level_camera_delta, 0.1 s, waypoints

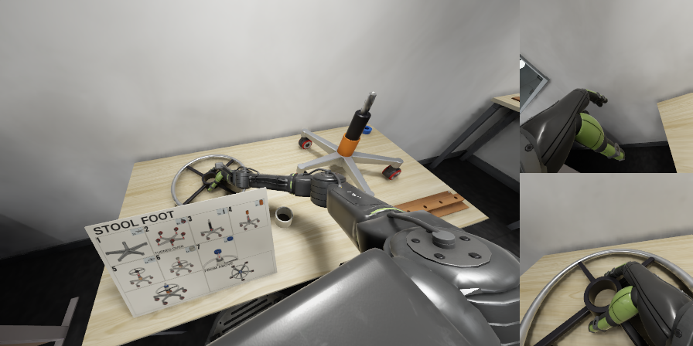R -222 609 506, -76 65 -5, -8 -1 100, 91, tips 15 -7 124, 23 97 127, 6 101 125, -10 40 66, -22 39 59. L -516 170 184, -25 91 34, 54 42 -73, 96, tips 15 8 124, 24 -102 125, 7 -102 125, -10 -40 66, -22 -39 60. Base. Head -25 48. Camera 631, 0 74 67, 100 0 0

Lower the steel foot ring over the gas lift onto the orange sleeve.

R498501500500498500492t500506500i500503498m500495500r500500501l501500500 L500500500500500500499t500500500i500500501m500500500r500499499l500499499 B500501500 E505499
